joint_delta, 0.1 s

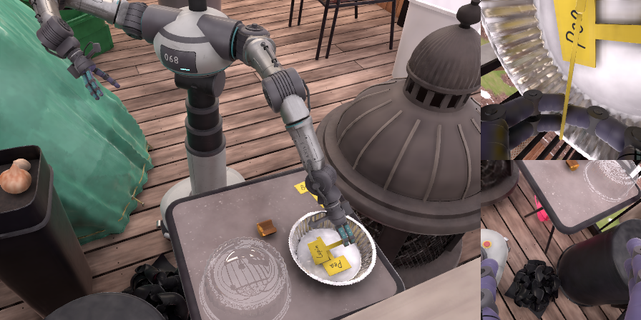R joints 138 53 50 114 -29 -45 10, 315 -87 1004, 8 73 -67, 92 21 34, 83, tips 0 -50 96, 8 49 97, -8 49 97. L joints 100 36 -24 61 -124 -1 126, 359 568 769, 33 58 -74, -70 -37 -61, 0, tips 0 7 83, 8 -2 84, -8 -2 84. Torso joints 255. Camera 909 515 1539, -65 -27 -71, -38 92 1

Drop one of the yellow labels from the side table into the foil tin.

L495502506495500498498500t500496497i500505496m500504497
